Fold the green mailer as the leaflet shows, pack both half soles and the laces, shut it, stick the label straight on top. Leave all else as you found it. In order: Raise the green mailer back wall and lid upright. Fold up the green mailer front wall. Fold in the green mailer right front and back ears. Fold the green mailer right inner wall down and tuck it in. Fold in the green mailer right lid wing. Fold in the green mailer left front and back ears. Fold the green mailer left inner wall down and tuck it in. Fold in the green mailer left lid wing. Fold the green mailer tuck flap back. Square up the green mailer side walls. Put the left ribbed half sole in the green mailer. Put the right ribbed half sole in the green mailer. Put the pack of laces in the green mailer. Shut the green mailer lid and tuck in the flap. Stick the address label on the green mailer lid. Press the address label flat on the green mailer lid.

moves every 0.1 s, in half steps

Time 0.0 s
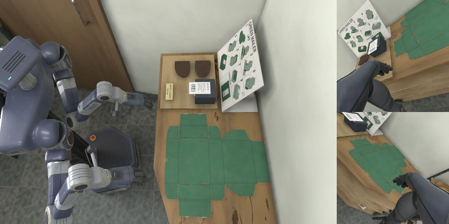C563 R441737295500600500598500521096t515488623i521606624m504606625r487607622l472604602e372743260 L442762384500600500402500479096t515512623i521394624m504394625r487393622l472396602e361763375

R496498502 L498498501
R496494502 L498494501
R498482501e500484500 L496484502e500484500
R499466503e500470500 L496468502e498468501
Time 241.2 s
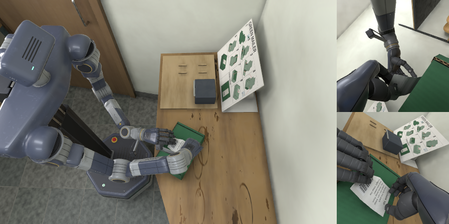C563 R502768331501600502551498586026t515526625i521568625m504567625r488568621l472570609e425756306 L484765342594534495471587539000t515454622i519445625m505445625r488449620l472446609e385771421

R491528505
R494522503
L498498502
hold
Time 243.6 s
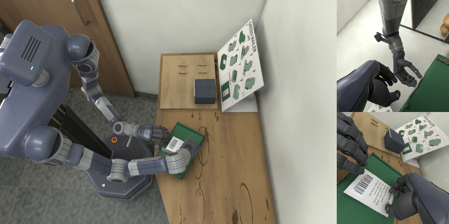C563 R501771332502600502551498586026t515527624i521568625m504567625r488568621l472570609e424757307 L476763346593536496468586540018t515470624i521437626m505437626r487436621l472434609e371768421

hold
hold
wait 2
L498498498
hold
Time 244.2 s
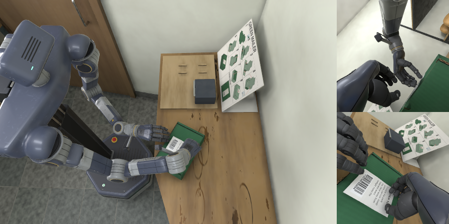C563 R501771332501600502551498586026t515526624i521568625m504567625r488568621l472570609e424757307 L476763346593537496468586540018t515470624i521437626m505437626r487436621l472434609e371768421

hold
L500500500
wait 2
Le509502507
hold
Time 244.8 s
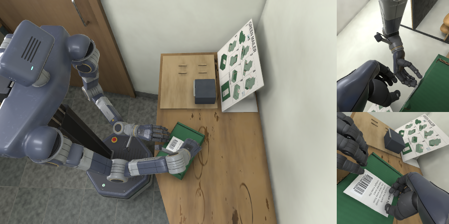C563 R501771332501600502551498586026t515526624i521568625m504567625r488568621l472570609e424757307 L476763345593536496468586540018t515470624i521437626m505437626r487436621l472434609e372769421

L498498502e511502509
R489510505 L492488515499498506500e487496508
R479508513 L483476530500496514500e456486501
R468508518502494500500 L483472540500496518500
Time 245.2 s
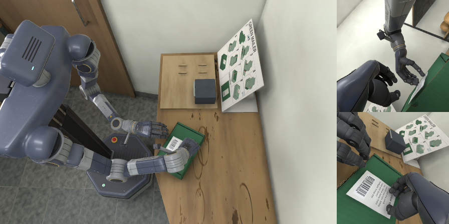C563 R499771333502600502551498586026t511526624i521568625m504567625r488568621l472570609e422758307 L474760350590543497461583540018t515470624i521437626m505437626r487436621l472434609e369767422

R458508523502488500500t504498500 L489472542500496516500
R455508527500482502500t505499500 L498476538500494514500
R457508527500480502500t506499500 L508480535502494514500
R455508527502482502500t506499501 L518482534502496514500
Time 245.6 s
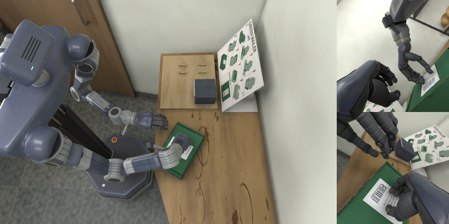C563 R490771339502600502539498592027t513525624i521567625m504567625r488568621l472570609e419761308 L474756359584554501450578538018t515470624i521437626m505437626r487436621l472434609e359763418

R455508527502484500500t506500501 L522484532499496512500
R464504520500490500500t505500501 L522484532499496508500
R473496513500494502500 L522486530499496508500t500502500i500497500m499497500r500497500l501497500
R486476502502496502500 L521488526499496508500e521512493
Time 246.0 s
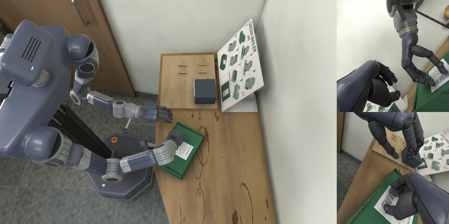C563 R483770342501600502533498595027t518525625i521567625m504567625r488568621l472570609e415763309 L480753365580560503443574536020t515471624i521435626m504435626r487435621l472433609e359764413

R497454488t499497500i500503501m500503501r500503500l500503500 L516492518t500503500l500497500e520510500
R499450476t497498499i500503500 L514492520500498504500t500505500i500496500m500496500r500496500l500496500e527512509
R496456468t497498499i500503500m500503500r500503500l500503500 L519490524501498508500t500503500i500498500m500498500r500498500l500498500e538516512
R494462462500502500500t498496500i500504500m500504500r500504500l500504500 L523488525499498508500t500506500i500494500m500494500r500494500l500494500
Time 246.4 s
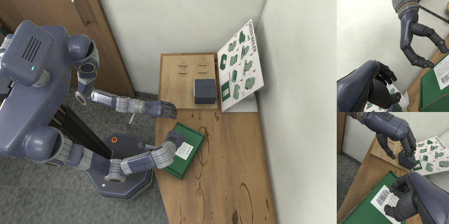C563 R483760336501600503533497594032t515523624i521571625m504571625r488571621l472573609e420760307 L484751370577564504439571535028t515475624i521432626m504432626r487431621l473429609e365766414

R491464457500504500500t499497500i500503500r500503500l500503500 L525488527499496508500t500502500i500498500m500498500r500498500l500498500
R488468453500506500500t500493500i500506500m500506500r500506500l500506500e511490475 L523490525499496508500t500508500i500492500m500492500r500492500l500492500
R486472449498506500500t500497500i500502500m500502500r500502500l500502500e505490459 L523488525501498508500t500502500i500498500m500498500r500498500l500498500
R484474446498508500500t500493500i500507500m500507500r500507500l500506500e498492450 L525488525501498506500t500509500i500491500m500491500r500491500l500492500
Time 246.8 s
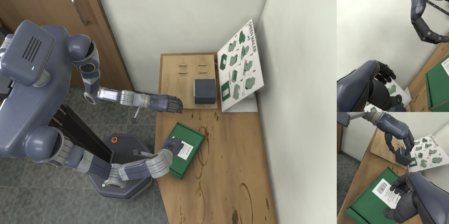C563 R481754325502600502537498593043t515517624i521576625m504576625r488576622l472578609e422758301 L490749376573568506434567534040t515481624i521426626m504426626r487425621l472423609e375770416

R481478442500510500500t500498500i500503500m500503500r500502500l500502500e492492447 L525490523499498506500t500502500i500498500m500498500r500499500l500498500
R479482438500512502500t500492500i500508500m500508500r500508500l500508500e486494447 L523492523499498506500t500509500i500491500m500491500r500491500l500491500
R474486435500512502500t500498500i500502500m500502500r500502500l500503500e480496448 L523492521500498504500t500502500i500499500m500499500r500499500l500498500
R472490433500512500500t500490500i500509500m500509500r500510500l501506500e474498449 L522494518500500504500t500509500i500491500m500491500r500491500l500491499
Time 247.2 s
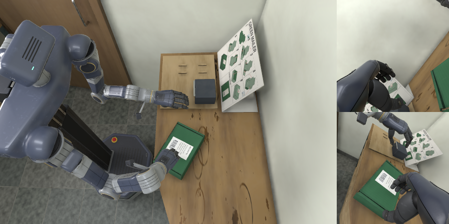C563 R476750311501600502545497589056t515512624i521582625m504582626r488583622l472585609e418757290 L496748381570571506431565533053t515487624i521419626m504419626r487418622l472416610e384771418

R474492437500512500500r500507500l501504500e472496451 L520494516t500508500i500492500m500492500r500492500
R480496450500510500500e475496463 L514496512
R484498466500506500500l500503499e483498476 L509498509498498502500l500498500
R490498485e493498489
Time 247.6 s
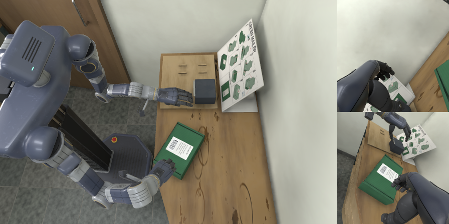C563 R472749301502600502551497586070t515504624i521589625m504589626r487589622l473590609e413757281 L499747383569573506430564532069t515495625i521411626m504411626r487410622l472408608e390771419

L500498502500500500500
hold
R498500500500502500500
hold
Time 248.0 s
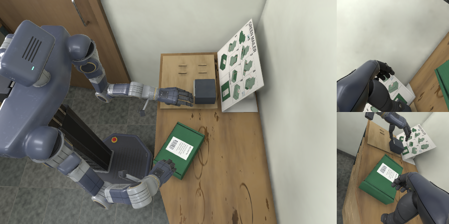C563 R472749301502600502551497586070t515504624i521589625m504589626r487590622l473591608e412756281 L499747383569573506430563532069t515495625i521411626m504411626r487410622l472410609e390771420

hold
hold
L496500502
hold
hold
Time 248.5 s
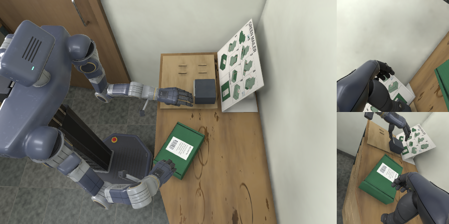C563 R472749301502600502551497586070t515504624i521589625m504589626r487590622l473591608e412757281 L499747383568573506430563532069t515495625i521411626m504411626r487410622l472410609e390771419

hold
hold
hold
hold
